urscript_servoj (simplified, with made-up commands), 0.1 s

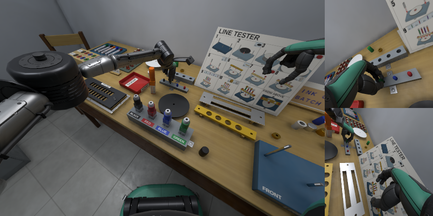R joints 142 93 -114 109 90 -70 5, 488 -417 201, 0 0 -100, 98 20 0, 47, tips 15 16 124, 24 77 125, 6 78 125, -10 40 66, -22 39 60. L joints 99 4 -98 55 68 -53 44, 682 -66 46, 0 1 -100, -96 29 0, 3, tips 15 -39 124, 24 -58 125, 6 -56 125, -10 -40 61, -21 -39 55. Torso joints 189. Base. Camera 168 -3 428, 63 -2 -78, -3 -100 1
right: servoj([2.4851, 1.6284, -1.9876, 1.9029, 1.5780, -1.2289, 0.0933])
right: rq_move(131)
right: set_thumb([0.015, 0.016, 0.124])
right: set_index([0.024, 0.077, 0.125])
right: set_middle([0.006, 0.078, 0.125])
right: set_ring([-0.010, 0.040, 0.066])
right: set_little([-0.022, 0.039, 0.060])
left: servoj([1.7281, 0.0675, -1.7141, 0.9584, 1.1856, -0.9231, 0.7671])
left: rq_move(247)
left: set_thumb([0.015, -0.039, 0.124])
left: set_index([0.024, -0.058, 0.125])
left: set_middle([0.006, -0.056, 0.125])
left: set_ring([-0.010, -0.040, 0.061])
left: set_little([-0.021, -0.039, 0.055])
set_torso([0.189])
set_base([0.000, 0.000, 0.0000])

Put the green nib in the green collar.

right: servoj([2.4849, 1.6291, -1.9878, 1.9039, 1.5773, -1.2286, 0.0937])
right: rq_move(130)
right: set_middle([0.006, 0.077, 0.125])
right: set_little([-0.021, 0.039, 0.060])
left: servoj([1.7941, 0.1290, -1.7004, 1.1095, 1.1846, -0.9953, 0.8364])
left: rq_move(255)
left: set_thumb([0.016, -0.048, 0.121])
left: set_index([0.023, -0.053, 0.124])
left: set_middle([0.006, -0.053, 0.123])
left: set_ring([-0.010, -0.040, 0.058])
left: set_little([-0.021, -0.040, 0.053])
set_base([0.000, 0.000, 0.0002])
